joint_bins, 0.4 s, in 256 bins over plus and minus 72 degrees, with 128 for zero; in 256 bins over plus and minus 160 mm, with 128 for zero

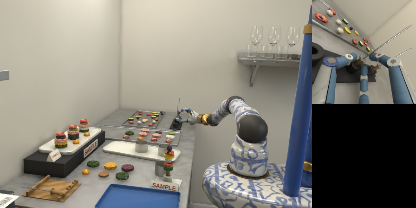R joints 86 80 20 47 93 49 -60, 408 -721 56, 89 -45 -9, -40 -86 30, 32, tips 0 -27 147, 20 11 147, -20 11 147. Torso joints 505. Base. Camera 247 1094 498, 17 -97 -20, -98 -18 4

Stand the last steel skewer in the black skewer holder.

137 100 131 177 136 122 106 61 128 129 128 128 128 128 128 128 128 128 128 128 128
